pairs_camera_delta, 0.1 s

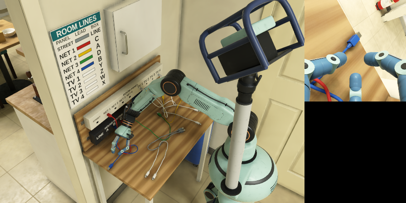R -204 278 1440, -38 92 -9, -92 -39 -7, 28, tips 0 -22 147, 19 11 146, -19 12 147. Base. Camera 1200, -1 -76 -64

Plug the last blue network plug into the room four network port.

position x=-8 y=+18 z=-11 rotation rx=+0.0 ry=+0.0 rz=-0.1 grip=-1 thumb thumb_x=+0 thumb_y=-1 thumb_z=+0 index index_x=+0 index_y=+0 index_z=+0 middle middle_x=+0 middle_y=+0 middle_z=+0 | base forward=+0 left=+0 turn_left=+0.0
